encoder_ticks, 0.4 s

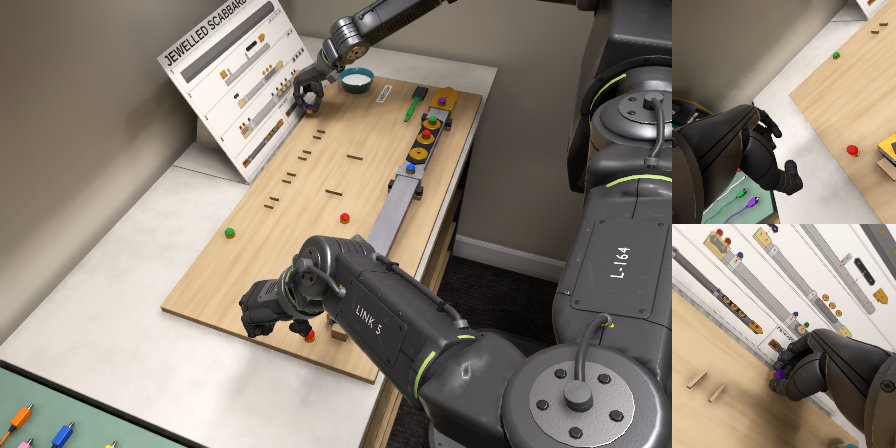R joints 80 38 -111 67 59 -33 54, 661 -260 46, 0 0 -100, 100 0 0, 11, tips 14 26 104, 20 49 105, 5 50 105, -8 33 50, -18 33 45. L joints 78 90 -100 126 45 -46 55, 432 358 128, 0 0 -100, -100 -1 0, 22, tips 14 -15 90, 13 -64 91, 5 -36 62, -8 -34 55, -17 -33 50. Torso joints 734. Base. Camera 190 703 744, 28 -64 -71, -93 -37 -3
2958,2479,787,2813,2724,1670,2657,11,14,26,104,20,49,105,5,50,105,-8,33,50,-18,33,45,2938,3069,905,3480,2559,1522,2678,22,14,-15,90,13,-64,91,5,-36,62,-8,-34,55,-17,-33,50,734,0,0,2048

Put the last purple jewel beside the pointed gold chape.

3044,2662,766,3086,2645,1593,2731,0,14,40,100,19,43,103,5,43,102,-8,34,48,-18,34,44,2937,3069,904,3480,2557,1522,2680,22,13,-15,90,14,-64,92,5,-36,62,-8,-34,55,-18,-34,49,734,0,0,2048
